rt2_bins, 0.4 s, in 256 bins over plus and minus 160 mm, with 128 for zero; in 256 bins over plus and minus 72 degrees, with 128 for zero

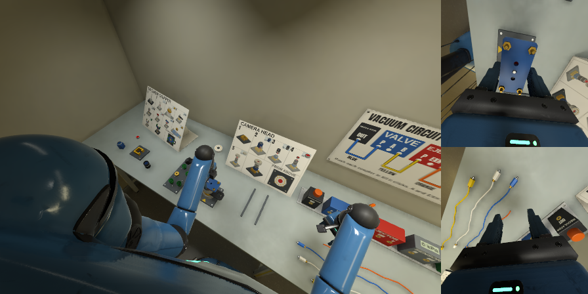R 436 -278 162, 0 0 -100, 71 70 0, 54. L 444 269 147, 0 0 -100, 99 -10 0, 58. Base. Camera 100 33 916, 57 28 -77, 44 -90 0

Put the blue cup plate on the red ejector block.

0 128 128 128 128 128 128 110 128 128 120 128 128 128 125 128 128 128
